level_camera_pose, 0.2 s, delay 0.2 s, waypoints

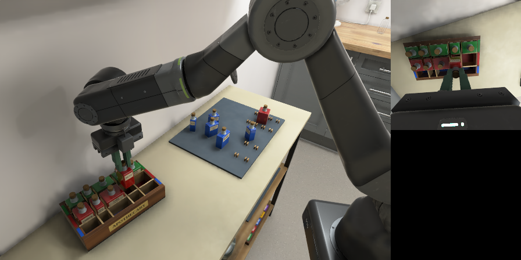R -172 491 483, 0 100 0, 71 0 70, 15. Base. Camera 638, 2 61 79, 100 -4 0
R457623371500600500571500570015 B500500500

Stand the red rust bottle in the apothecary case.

R457627371500600500571500570000
